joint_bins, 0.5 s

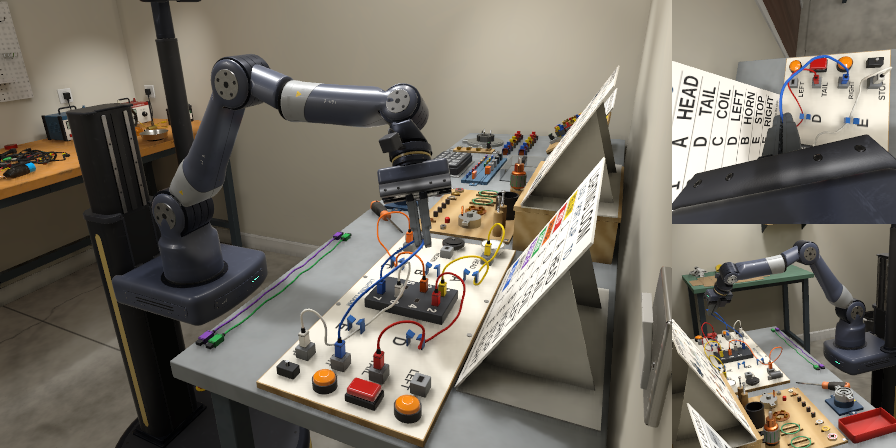R joints 0 43 50 -32 69 -101, 691 -107 195, 32 -49 -81, -92 -35 -15, 2. Torso joints 440. Base. Camera 924 -781 511, -46 81 -37, 88 48 -6

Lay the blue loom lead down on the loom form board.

132 124 135 141 134 150 1 128 128 128 128
